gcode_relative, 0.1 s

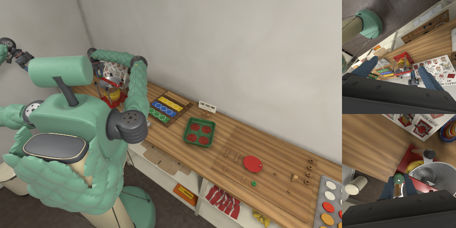R 806 350 220, -1 0 -100, 24 -97 0, 27. L 519 640 423, 12 -41 -90, 96 29 0, 110. Base. Camera -454 -516 1098, 70 13 -70, 17 -99 -1

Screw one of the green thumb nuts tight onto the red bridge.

T1 G91 G1 X-0.2 Y-0.3 Z-0.1 A0.0 B0.0 C0.0 S46.3
